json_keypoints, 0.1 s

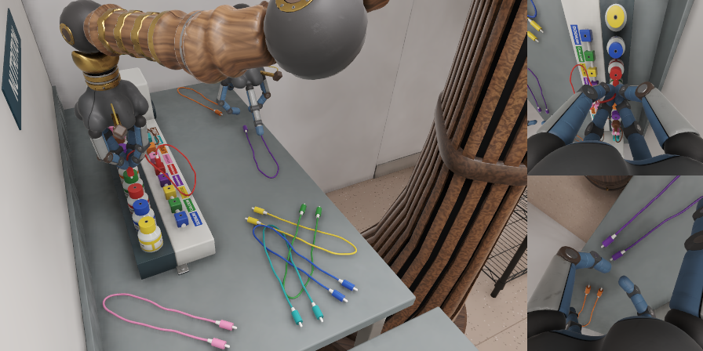R 543 -67 924, 0 0 -100, 82 57 0, 26, tips 0 -23 163, 146 0 158, 0 23 163, -146 0 158. L 661 396 1055, 2 -7 -100, 11 99 -7, 0, tips 0 13 179, 11 -1 180, 1 -7 179, -7 0 182. Base. Camera 219 988 1562, 19 -75 -63, -97 -24 1
{"right": {"points": [542.9, -67.2, 1044.0, 524.4, -80.0, 923.9, 562.2, -54.1, 924.1], "thumb": [0.0, -22.7, 162.8], "index": [145.9, 0.1, 157.6], "middle": [0.0, 22.8, 162.7], "ring": [-146.0, 0.3, 157.6]}, "left": {"points": [659.2, 404.3, 1174.9, 662.6, 405.5, 1054.5, 660.4, 385.7, 1055.9], "thumb": [0.0, 12.7, 178.5], "index": [11.3, -0.6, 179.6], "middle": [1.0, -6.9, 179.3], "ring": [-6.8, 0.4, 181.8]}, "base": [0.0, 0.0, 0.000]}

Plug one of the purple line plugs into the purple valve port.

{"right": {"points": [541.8, -66.9, 1044.8, 523.2, -79.8, 924.8, 561.0, -53.9, 924.9], "thumb": [0.0, -23.1, 162.9], "middle": [-0.1, 22.6, 162.7], "ring": [-145.2, 0.3, 158.2]}, "left": {"points": [656.8, 404.2, 1174.6, 660.9, 405.6, 1054.3, 658.9, 385.7, 1055.7], "thumb": [0.0, -6.6, 166.2], "index": [-19.2, 0.5, 158.2], "middle": [0.0, 23.1, 156.4], "ring": [27.5, 0.1, 158.4]}, "base": [0.0, 0.1, 0.000]}
